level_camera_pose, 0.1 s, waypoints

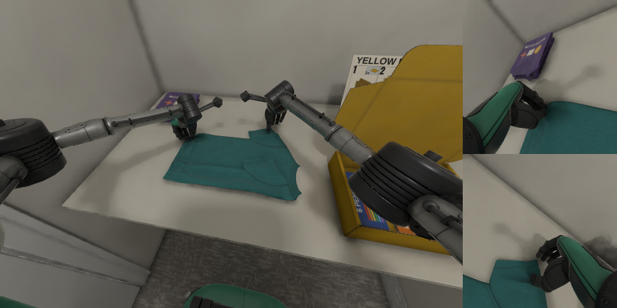R 142 439 556, 1 100 2, 26 -2 96, 36, tips 15 21 124, 21 73 125, 4 72 126, -13 73 121, -28 74 110. L -174 454 515, -2 100 2, 56 3 -83, 0, tips 18 -44 122, 23 -56 126, 5 -51 123, -12 -49 122, -27 -51 109. Base. Head 11 39. Camera 470, -2 74 68, 100 3 0
R535610389501600502526498596036t500500500i500500500m500500500r500500500l500500500 L457614379498600502556503417000t500500500i500500500m500500500r500500500l500500500 B500500500 E500500

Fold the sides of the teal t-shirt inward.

R535610389501600501525499597037t500499500m499500500l500502500 L457614379499600501555501417000t501475488i497520492m500504498 E503499
